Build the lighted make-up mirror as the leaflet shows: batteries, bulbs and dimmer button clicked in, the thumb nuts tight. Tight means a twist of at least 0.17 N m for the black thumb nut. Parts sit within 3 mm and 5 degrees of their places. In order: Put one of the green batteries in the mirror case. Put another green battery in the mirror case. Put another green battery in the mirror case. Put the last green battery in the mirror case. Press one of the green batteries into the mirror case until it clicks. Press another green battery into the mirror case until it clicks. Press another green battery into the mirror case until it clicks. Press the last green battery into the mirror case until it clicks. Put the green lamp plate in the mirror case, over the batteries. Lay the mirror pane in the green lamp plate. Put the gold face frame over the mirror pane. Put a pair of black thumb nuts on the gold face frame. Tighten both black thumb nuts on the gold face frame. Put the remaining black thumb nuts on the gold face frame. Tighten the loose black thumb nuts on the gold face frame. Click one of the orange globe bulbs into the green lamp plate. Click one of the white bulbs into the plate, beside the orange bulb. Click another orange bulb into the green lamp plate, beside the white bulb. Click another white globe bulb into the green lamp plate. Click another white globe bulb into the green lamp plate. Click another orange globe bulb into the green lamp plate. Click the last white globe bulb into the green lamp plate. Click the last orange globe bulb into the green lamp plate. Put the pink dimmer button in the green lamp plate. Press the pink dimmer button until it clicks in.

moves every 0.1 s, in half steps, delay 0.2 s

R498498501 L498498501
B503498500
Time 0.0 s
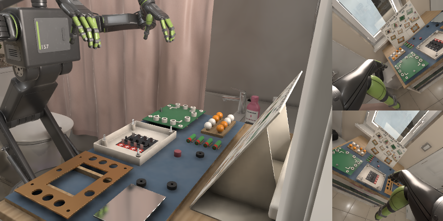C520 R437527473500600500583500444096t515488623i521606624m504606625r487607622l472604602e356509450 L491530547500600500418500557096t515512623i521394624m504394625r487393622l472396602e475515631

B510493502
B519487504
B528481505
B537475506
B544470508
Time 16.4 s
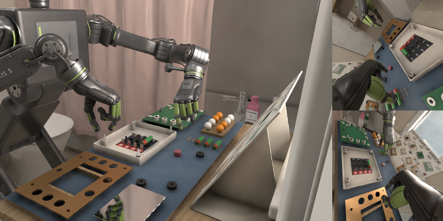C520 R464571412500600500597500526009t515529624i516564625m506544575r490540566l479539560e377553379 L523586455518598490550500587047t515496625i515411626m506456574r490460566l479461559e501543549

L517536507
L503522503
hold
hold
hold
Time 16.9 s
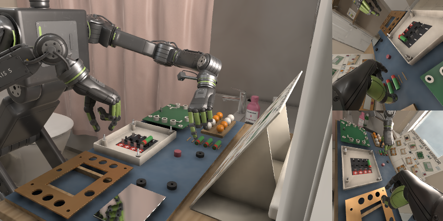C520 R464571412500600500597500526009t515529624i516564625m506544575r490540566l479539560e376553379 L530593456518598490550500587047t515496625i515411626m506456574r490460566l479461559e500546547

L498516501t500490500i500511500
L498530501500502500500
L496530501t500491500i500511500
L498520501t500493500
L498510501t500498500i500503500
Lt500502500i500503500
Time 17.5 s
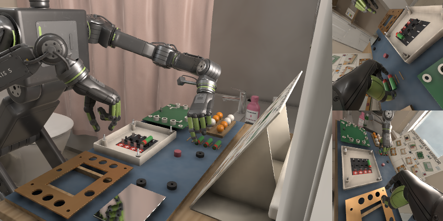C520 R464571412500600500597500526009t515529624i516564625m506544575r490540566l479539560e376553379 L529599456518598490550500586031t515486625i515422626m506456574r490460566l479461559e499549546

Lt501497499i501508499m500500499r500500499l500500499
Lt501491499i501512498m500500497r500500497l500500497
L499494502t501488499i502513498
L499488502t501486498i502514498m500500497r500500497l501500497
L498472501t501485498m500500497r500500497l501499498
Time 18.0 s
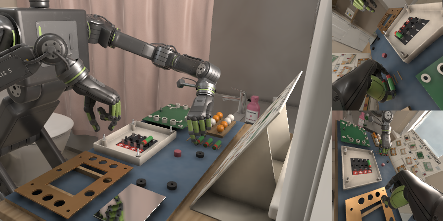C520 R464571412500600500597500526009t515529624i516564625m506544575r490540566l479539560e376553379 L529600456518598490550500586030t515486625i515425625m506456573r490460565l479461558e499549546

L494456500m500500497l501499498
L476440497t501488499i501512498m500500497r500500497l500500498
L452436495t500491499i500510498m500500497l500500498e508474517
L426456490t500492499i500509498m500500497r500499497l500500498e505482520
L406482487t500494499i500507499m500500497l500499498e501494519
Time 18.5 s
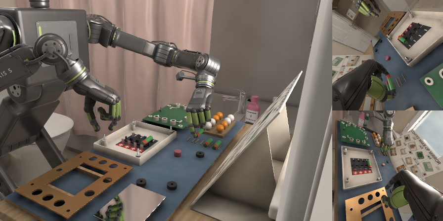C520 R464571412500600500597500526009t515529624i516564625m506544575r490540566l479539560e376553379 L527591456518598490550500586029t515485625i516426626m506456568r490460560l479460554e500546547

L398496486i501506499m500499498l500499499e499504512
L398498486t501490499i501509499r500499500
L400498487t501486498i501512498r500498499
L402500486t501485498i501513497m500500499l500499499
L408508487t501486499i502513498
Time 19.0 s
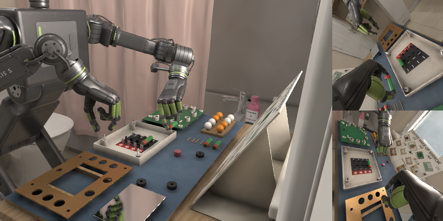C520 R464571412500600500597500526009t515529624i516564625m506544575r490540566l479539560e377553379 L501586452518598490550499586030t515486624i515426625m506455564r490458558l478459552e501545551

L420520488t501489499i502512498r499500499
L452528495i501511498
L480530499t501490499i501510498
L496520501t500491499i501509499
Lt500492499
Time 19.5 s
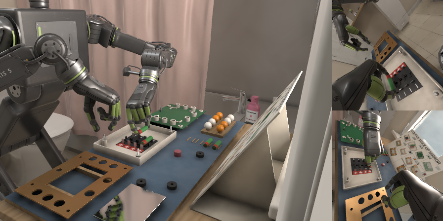C520 R464571412500600500597500526009t515529624i516564625m506544575r490540566l479539560e377553379 L482590449518598490550499586030t515485624i515426625m506455563r490457556l478458551e500548548

Lt500491499
Lt500492499
L499498502t500493500i501507499
L499506502t500494500m500500501r500500501l501501501
L498512501i500506499m500500502r500501502l501501502
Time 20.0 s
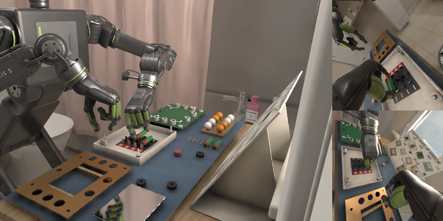C520 R464571412500600500597500526009t515529624i516564625m506544575r490540566l479539560e377553379 L481592449518598490550500586030t515486624i515426626m506455563r489457556l478458551e499550548

L498514501498500499500
L498512501t500492499i500507499
Li501507499
L498500501t500493499
Li501506499
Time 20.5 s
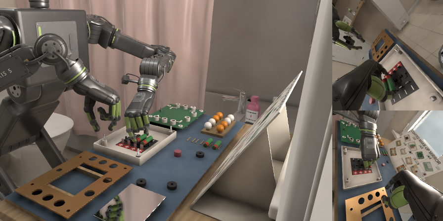C520 R464571412500600500597500526009t515529624i516564625m506544575r490540566l479539560e377553379 L481596449518598489550500586030t515486625i514426625m506455565r490458558l479459553e499551549

Lt500491499i501508499
Lt500492499i501506499
L499498502t500497500i500502500
L499496502t500501500i500499500
Lt500504500i500497500
L499494502t500505500i500495500
L499484502t500512500i500485500m500501504r500500502l500500502
L499472502t500507500i500487500m500500506l500500503
L501460502t500503500i500492500m500500506r501503504l500501503
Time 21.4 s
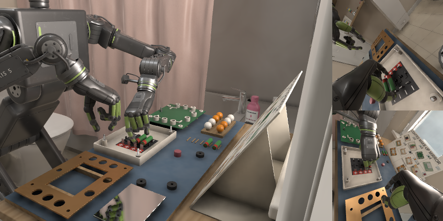C520 R464571412500600500597500526009t515529624i516564625m506544575r490540566l479539560e377553379 L481595449518598489550500586037t515491625i515421626m506455565r490458558l478459553e499551548

L510454503m500500505r500502504l500500503
L543464503l500500502
L577478507r500500502l500500502
L597488510r500500502
L603494512500502500500
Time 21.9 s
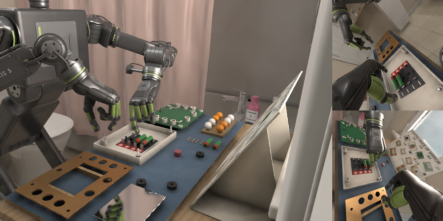C520 R464571412500600500597500526009t515529624i516564625m506544575r490540566l479539560e377553379 L490585449518598489550500586048t515496625i514410626m506456574r490460564l478460558e500546549

L605496510e504486493
L604496508r500499501l501501501e504486485
L605498510e503492476
L603502510e503490468
L595512510e500494461
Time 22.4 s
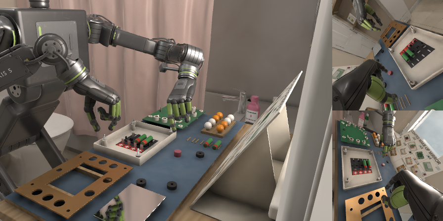C520 R464571412500600500597500526009t515529624i516564625m506544575r490540566l479539560e377553379 L516585451518598489551500586048t515496625i514410626m506456574r490460566l478460559e501543548

L579524507
L546534506
L518536503501500498500
L503522503
hold
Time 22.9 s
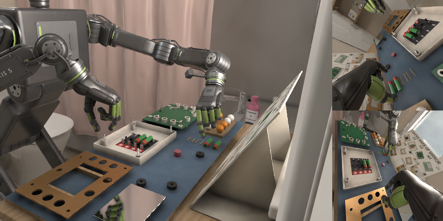C520 R464571412500600500597500526009t515529624i516564625m506544575r490540566l479539560e376553379 L536591452517598489551501586048t515496625i514410626m506456574r490460566l479461559e501543539

hold
hold
L499516502500498500500t500495500i500504500
L499532502t500489500i500510500
L498532501500498500500i500510500
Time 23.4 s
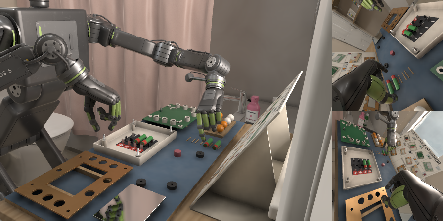C520 R464571412500600500597500526009t515529624i516564625m506544575r490540566l479539560e376553379 L536594452518598489551500586046t515495625i514411626m506456574r490460566l479461559e500545539

L498518499t500491500i500510500
L498508501t501498500i501503500
Lt500499500i500504500
Li501505499
L499498502t500493499i501510499m500500498r500500498l500500498
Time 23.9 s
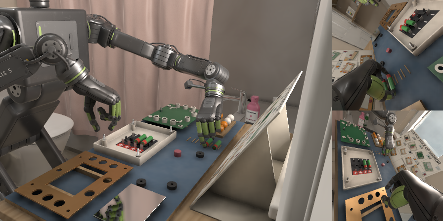C520 R464571412500600500597500526009t515529624i516564625m506544575r490540566l479539560e376553379 L536600452518598489550500587031t515485625i515422626m506456574r490460566l479461559e499548538

L499496502t501488498i501513498m500500497r500500497
L499488502m500500497r500500497l501500497
L498472501t501485498i501514498m500500497r500500497
L493456502m500500497r500500497l501499498
L473440501t501486498m500500497r500500497l500500498
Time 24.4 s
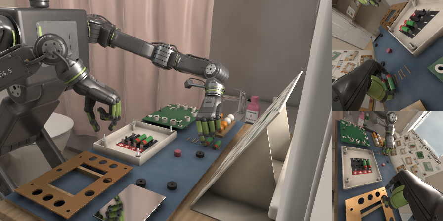C520 R464571412500600500597500526009t515529624i516564625m506544575r490540566l479539560e376553379 L536597452518598489550500587029t515484624i515425625m506456570r490460563l479461556e500547538

L450436501t501489499i502512498m500500497r500500497l500500498e510476532
L425456500t501492499i501509498m500500497l500500498e506486539
L406480501t501494499i501507499m500500497r500499498l500499498e501498540
L398496501t500494499i500505499
L398498501t500489499i501509499
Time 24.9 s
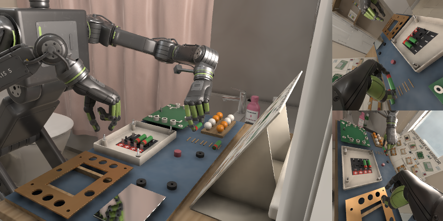C520 R464571412500600500597500526009t515529624i516564625m506544575r490540566l479539560e376553379 L524586452519598490550500587029t515485624i515425625m506456566r490460559l479460553e501543545

L398498501t500485498i501513498m500499500r500499499l500499499
L396498500t501485498m500499499
L396500500i502514498r499499498l500499499
L399500499499502502500t501488499i502513498
L407508499
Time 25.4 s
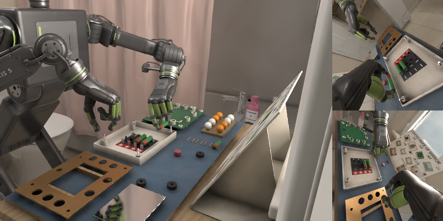C520 R464571412500600500597500526009t515529624i516564625m506544575r490540566l479539560e377553379 L496586452519598490550500587029t515484624i514425625m506455564r490458557l478459552e501545552

L421520501t501489499i501511498m500500499r500499499e496512491
L450528501t501490499
L481530501t501491499i501509499
L495522503t501492499
hold
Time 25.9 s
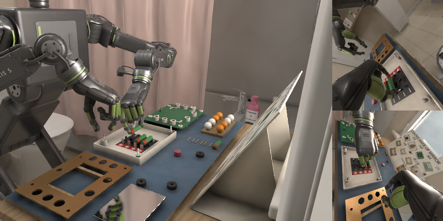C520 R464571412500600500597500526009t515529624i516564625m506544575r490540566l479539560e377553379 L476591452518598489551500586030t515485625i515425625m506455563r490457556l478458551e499549551

Lm500500501
hold
L499498502
L500510500t500492499i500508499r500500501
L501522498
L498516499
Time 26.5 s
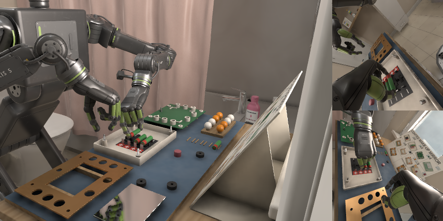C520 R464571412500600500597500526009t515529624i516564625m506544575r490540566l479539560e377553379 L476593452518598489551500586030t515485625i515425626m506455564r490457556l478458551e499550551

Lm500500501l501501501
L499500502t500493499i501507499
Li501506499r500500501
Lt500495500i501504500
L499498502t500498500i500501500
L499496502t500501500i500499500r500500499
Lt500503500i500497500
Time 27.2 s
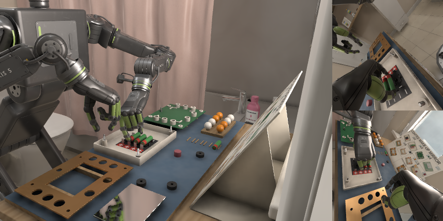C520 R464571412500600500597500526009t515529624i516564625m506544575r490540566l479539560e377553379 L476596452518598489551500586031t515486625i515425626m506455564r490458558l479459552e499551551

L499494502t500505500i500495500
L499484502t500512500i500485500m500501504r500500502l500501502
L499472502500498500500t500508500i500488500m500500506r500503504l501502503
L502460501t500504500i501493500m500500506r500502506l500501505
L508456500m500501505
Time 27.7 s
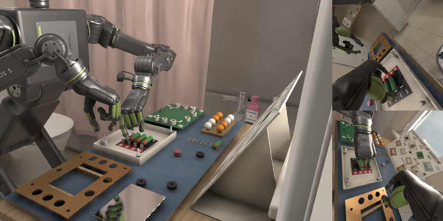C520 R464571412500600500597500526009t515529624i516564625m506544575r490540566l479539560e377553379 L477593452518598489551500586045t515494625i514414626m506456567r490458558l479460553e499550551

L542464499m500501504r500499503l500500503
L577476500r500500502
L598486500r500500502l500500502
L602494497500502500500
L604498498r500500501
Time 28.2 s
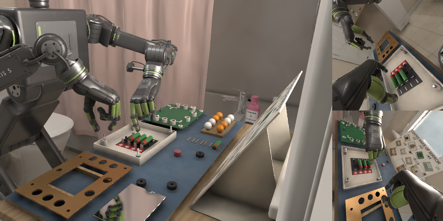C520 R464571412500600500597500526009t515529624i516564625m506544575r490540566l479539560e377553379 L488585451518598490550500587048t515496625i515410626m506457574r490460565l479461558e500545551

L604498498
L604498498
L604498498
L602498499e504484455
L602498499e500482448
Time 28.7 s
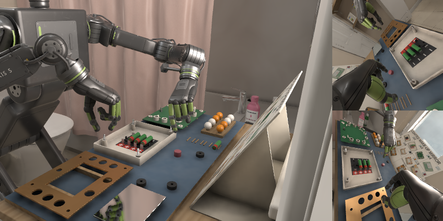C520 R464571412500600500597500526009t515529624i516564625m506544575r490540566l479539560e376553379 L517585450517598489551500586048t515496625i515410626m506457574r490460566l478461560e501544547

L596510499e495488436
L582524498499500498500e490492431
L549536501e491500450
L518536503501500498500
L503524503
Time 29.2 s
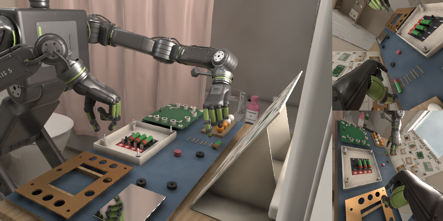C520 R464571412500600500597500526009t515529624i516564625m506544575r490540566l479539560e377553379 L541589448517598489551501586048t515496625i515410626m506457574r490460566l478461560e500540532

hold
hold
hold
L497516503t500489500i500510500
L497530503501498498500
L497530503t500490500i500509500
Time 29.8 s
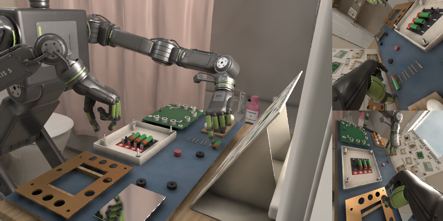C520 R464571412500600500597500526009t515529624i516564625m506544575r490540566l479539560e376553379 L543593448518598489551500586048t515496625i515410626m506457574r490460566l478461560e499542528

L498520501t500500499i500500499
L498510501t500495499i500506499m500500499r500500499l501500499
Lt500498500i500504500m500500501r500500501l501500500
Lt500496500
Li500503500m499500500r499500500
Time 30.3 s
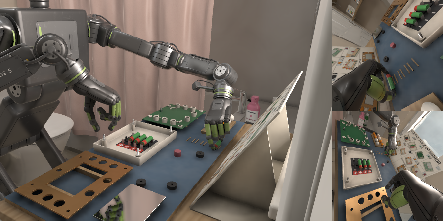C520 R464571412500600500597500526009t515529624i516564625m506544575r490540566l479539560e376553379 L542600449518598490551500586030t515485624i515422625m506456574r490460565l479461559e498545528

L499494502t501492499i501508499m500500497r500500497l500500498
L499488502t501488498i501512498
L498472501m500500497r500500497l501500497
L493454502t501486498i501514498m500500497r500500497
L472440505m500500497r500500497l501500498
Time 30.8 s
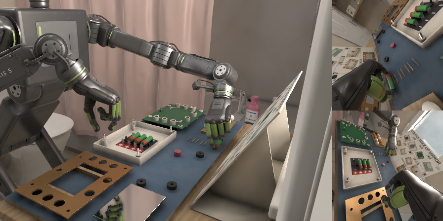C520 R464571412500600500597500526009t515529624i516564625m506544575r490540566l479539560e376553379 L543599449519598490551500586028t515483624i515423625m506457572r490460564l479461558e498544528

L448438508m500500497r500500497l500500498
L423456510m500500497r500500497l500500498e510498563
L406482509499500502500e504506561
L398496509m500500497r500499497l500499498e502506554
L396498509
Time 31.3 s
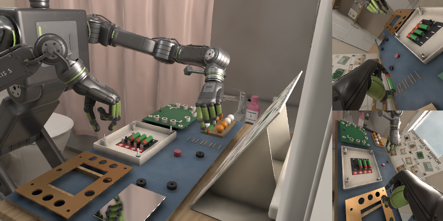C520 R464571412500600500597500526009t515529624i516564625m506544575r490540566l479539560e376553379 L532586450519598490550499586028t515483624i515424625m506456567r490460560l479461554e501542539

L395498511
L395500511t500487498m500499498r499499499l500499499
L396500509
L396498509
L396498509r500499499l500499499
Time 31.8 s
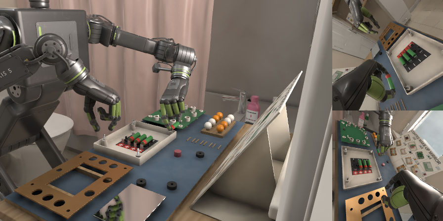C520 R464571412500600500597500526009t515529624i516564625m506544575r490540566l479539560e377553379 L505586452519598489550500586028t515483624i515424625m506456564r490459557l479459552e501544552

L398500509
L406508509e497508495
L419518509
L448528507
L478532504
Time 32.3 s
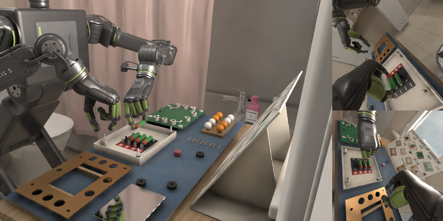C520 R464571412500600500597500526009t515529624i516564625m506544575r490540566l479539560e377553379 L478586455519598490550500586028t515483624i515424625m506455563r490458556l478458551e500546553

L497520503
L499506502
hold
hold
L499506502
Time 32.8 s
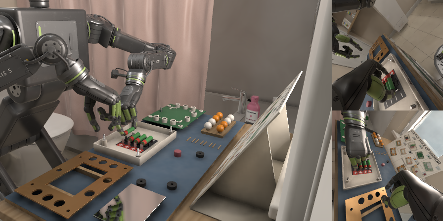C520 R464571412500600500597500526009t515529624i516564625m506544575r490540566l479539560e377553379 L471592455518598490550500586028t515483624i515424625m506455563r490458556l478458551e499550552

L499512502
L499514502
L498512501
L498506501
hold
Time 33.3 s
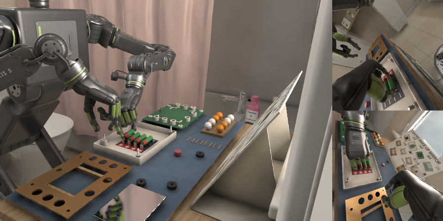C520 R464571412500600500597500526009t515529624i516564625m506544575r490540566l479539560e377553379 L471595455518598490550500586028t515483624i515424625m506455563r490458556l478458551e498551553

L499500502
hold
Lt501490499i501510499r500499500
Rt500506499i500496499m500500499r500500499l500500499 Lt500497500i500503500
Rt500502500i500498500 L499498502t500501500i500499500r500501500
Rt501507499i501494499 Lt500503500i500497500r500501500
Rt500498501i500502501 L500494500t500504500i500495500
Rt501507498i501494498m500500499r500500499 L499484502t500512500i500487500m500501505r500501504l501502502
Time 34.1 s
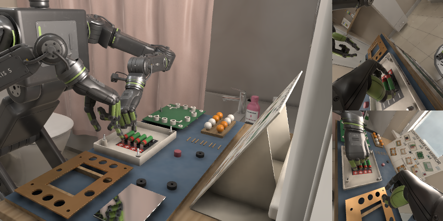C520 R464571412500600500597500526005t515533624i516561625m506544574r490540566l478539559e377553379 L471596455518598489550500586030t515485624i515423626m506455563r490458556l478458551e498551553

R501498504500498500500t499497501i499502501m500500501r500500501 L499472502t500510500m500500506l500501503
R510502517500490500500i499502501m500500501r500500501 L499460502t500506500i500493500m500500506r500501507l501502505
R522508535498480499500t499496501 L502454507500498500500i500499500m500500506l500501503
R535514553498468499500 L521460531501492502500m500501505r500500504l501502503
R546520567500458500500 L542472559501484504500r500500502l501501503
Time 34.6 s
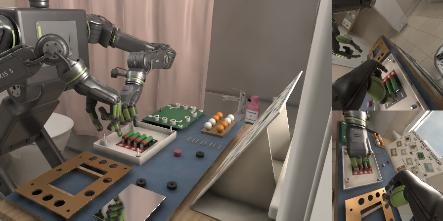C520 R465572413500600500596500529004t515533624i516561625m506544574r490540566l478539559e378554379 L471590455518598489550500586048t514496624i515410626m506456569r490460561l478460554e499549552

R552522576500452500500 L555484577502480507500r500500502
R553520579501452498500 L558494584502478507500m500500501l500500502
R552522576501452498500 L560498585502478507500r500500501
R548524573500452500500 L558498584502478507500
R544526568500456500500 L560496585502478507500
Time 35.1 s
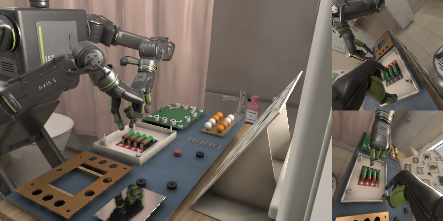C520 R477577431500600500578500563006t515532624i515562626m506544574r490540566l478539559e397558386 L482584470515599493537500593047t515496624i515410626m506457574r490460565l479461559e498544570

R538530556501464498500 L558498584502478507500
R522532533501478498500 L560498583502478507500
R507530512 L558498582502478507500
R498518501 L558498582502478507500
R496506499 L558496582502478507500
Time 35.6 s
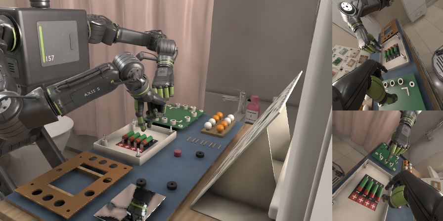C520 R489586447500600499551501586006t515532624i515562626m506544574r490540566l478539559e413561397 L501584496509600498515501599047t515496624i515410626m506457574r490460566l479461559e486536596

R498500499500500500500 L560498583500476506500
R498498499 L558498582500478506500
L557502580500478506500
L549508571501480504500
L531520546501488502500
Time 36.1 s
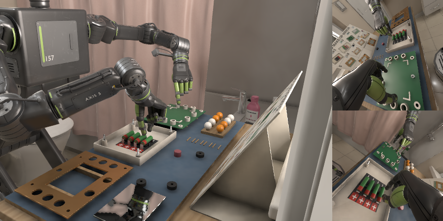C520 R489588447500600499551501586006t515532624i515562626m506544574r490540566l478539559e413562398 L516584516503600499496501600047t515496624i515410626m506457574r490460566l479461559e478530606

L512526518
L501518502
hold
L496498499
L496498499
